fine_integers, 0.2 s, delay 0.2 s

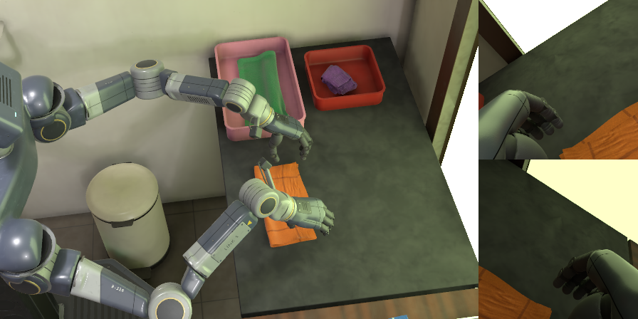R 692 -83 62, 3 16 -99, 100 2 4, 56, tips 15 11 125, 21 82 126, 4 82 125, -13 82 122, -27 85 109. L 686 126 63, 3 -16 -99, -100 3 -4, 55, tips 15 -12 124, 21 -82 125, 4 -82 126, -12 -82 122, -28 -84 110. Base. Camera 485 -957 1429, 4 62 -78, 99 -12 -5
69153,-8332,6213,-21314,-21765,-2111,5559,1469,1121,12469,2060,8173,12554,413,8187,12539,-1284,8205,12204,-2737,8450,10913,68590,12640,6275,21236,-21852,2081,5492,1534,-1173,12434,2065,-8163,12530,380,-8167,12557,-1250,-8246,12158,-2751,-8439,10953,0,0,0

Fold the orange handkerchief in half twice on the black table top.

68882,-6805,6269,-21766,-21029,-5415,5550,1454,1137,12472,2047,8165,12585,451,8116,12490,-1280,8210,12200,-2727,8464,10907,68954,10994,6259,21687,-21136,5390,5544,1581,-1188,12422,2021,-8223,12519,374,-8238,12585,-1249,-8254,12154,-2786,-8367,10941,23,-9,0
